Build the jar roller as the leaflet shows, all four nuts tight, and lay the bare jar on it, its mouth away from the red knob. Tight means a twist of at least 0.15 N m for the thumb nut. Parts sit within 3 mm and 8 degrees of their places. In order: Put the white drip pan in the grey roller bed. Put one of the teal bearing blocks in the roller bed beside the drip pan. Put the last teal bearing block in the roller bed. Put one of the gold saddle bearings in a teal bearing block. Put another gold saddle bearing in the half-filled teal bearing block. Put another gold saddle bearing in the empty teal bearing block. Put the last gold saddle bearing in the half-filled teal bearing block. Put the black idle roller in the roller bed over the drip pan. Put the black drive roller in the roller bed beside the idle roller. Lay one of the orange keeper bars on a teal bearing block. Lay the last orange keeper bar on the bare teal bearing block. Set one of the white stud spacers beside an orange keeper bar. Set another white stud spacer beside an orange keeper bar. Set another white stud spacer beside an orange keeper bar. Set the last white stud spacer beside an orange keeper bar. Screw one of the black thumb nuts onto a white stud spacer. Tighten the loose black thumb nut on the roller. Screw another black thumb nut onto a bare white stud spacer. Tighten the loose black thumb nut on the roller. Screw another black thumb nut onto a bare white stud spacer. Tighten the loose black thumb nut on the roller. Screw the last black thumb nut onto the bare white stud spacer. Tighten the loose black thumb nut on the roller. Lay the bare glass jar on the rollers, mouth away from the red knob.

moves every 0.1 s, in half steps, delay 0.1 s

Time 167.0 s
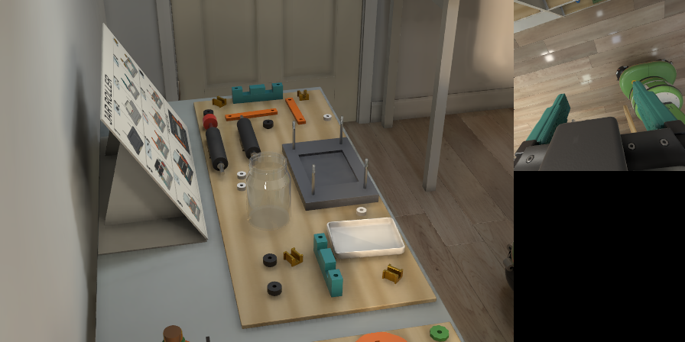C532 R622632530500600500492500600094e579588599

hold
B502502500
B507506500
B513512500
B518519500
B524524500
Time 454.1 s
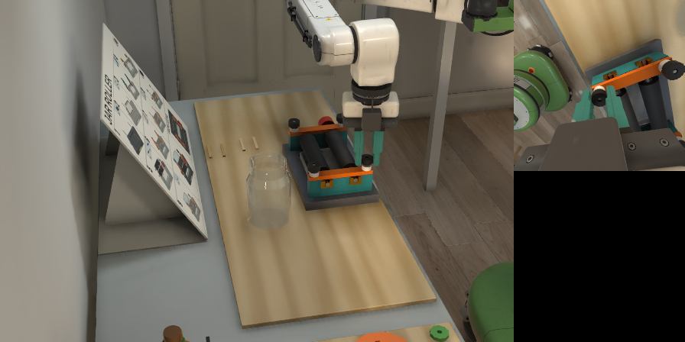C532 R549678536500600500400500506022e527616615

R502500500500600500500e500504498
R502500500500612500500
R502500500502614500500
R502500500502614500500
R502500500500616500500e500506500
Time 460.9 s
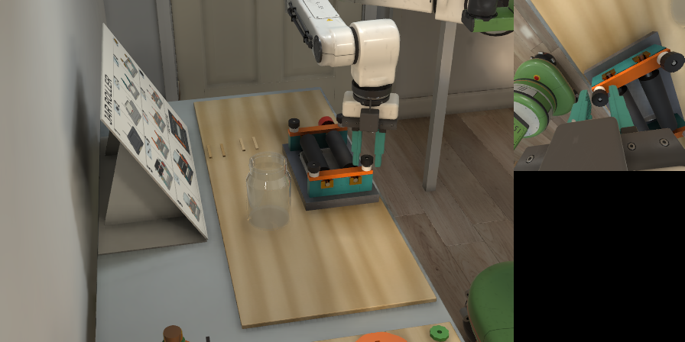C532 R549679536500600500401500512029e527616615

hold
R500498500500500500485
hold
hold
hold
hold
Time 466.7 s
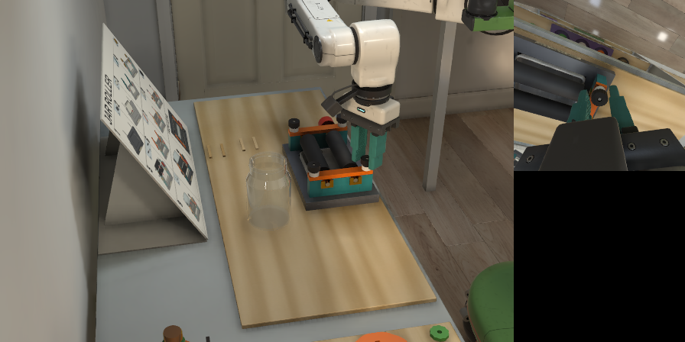C532 R549679536500600500575500433029e527617615

R500500500500390500500
R500500500500390500500e500506500
R500500500500392500500
R500498500500392498500
R500498500500390498500
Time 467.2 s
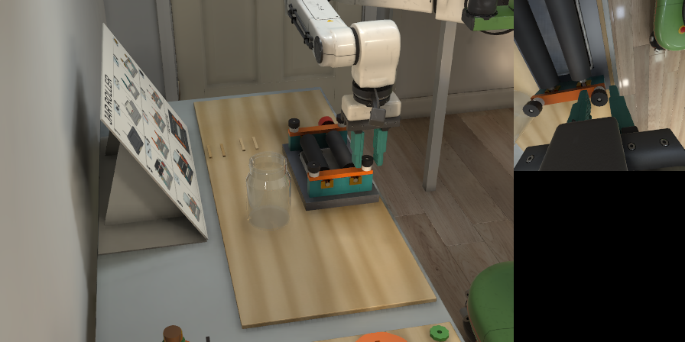C532 R549679536500600500597500525029e527617615

R500500500500390500500
R500500500500390500500
R500500500500390500500
R500498500500390500500
R502498502500392500500e500506502
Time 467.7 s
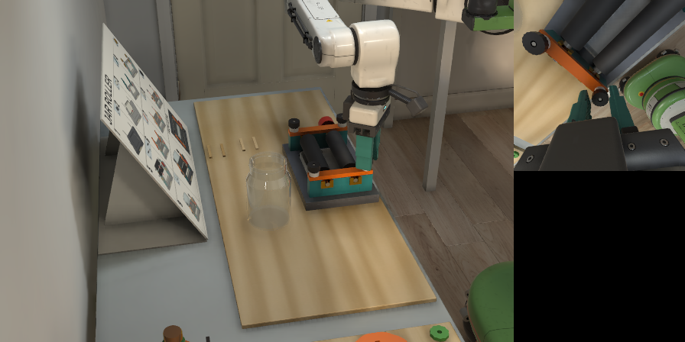C532 R549679536500600500532500595029e527616615

R502500500500392500500
R500500500500390500500
R500500500500390500500
R500498500500398500500
R500500500500434500500
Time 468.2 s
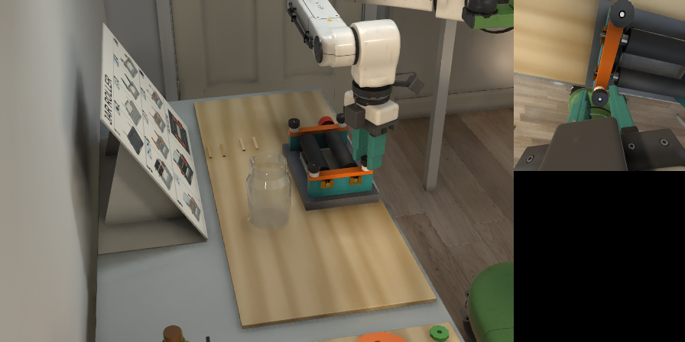C532 R549679536500600500439500579029e527616615

hold
R500500500500496500500
R500498500500500500484
hold
hold
hold
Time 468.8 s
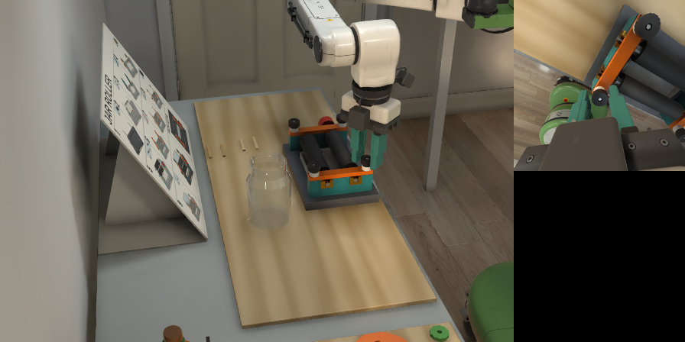C532 R549679536500600500424500565029e527616615

hold
hold
hold
hold
R500500500500546500500
R500500500500592500500
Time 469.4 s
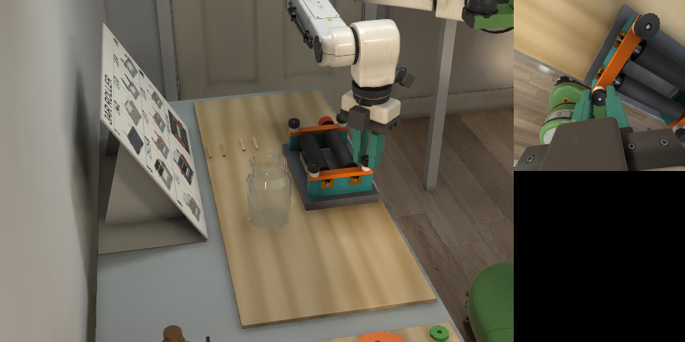C532 R549679536500600500426500568022e527616615

R500500500500612500500e500508498
R500500500500614500500
R500500500500616500500
R500500500500616500500
R500500500500614500500
